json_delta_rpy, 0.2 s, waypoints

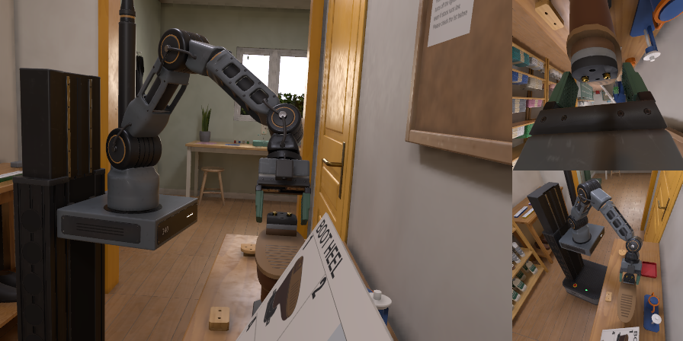R 526 -293 201, 10 -50 -86, 98 18 1, 72. Base. Camera 637 -1035 390, -21 97 -14, 97 22 5

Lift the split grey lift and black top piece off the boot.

{"arm": {"position": {"x": 0.0, "y": 0.0, "z": -0.1}, "grip": 0.34}, "base": {"forward": 0.1, "left": 0.0, "turn_left": 0.0}}
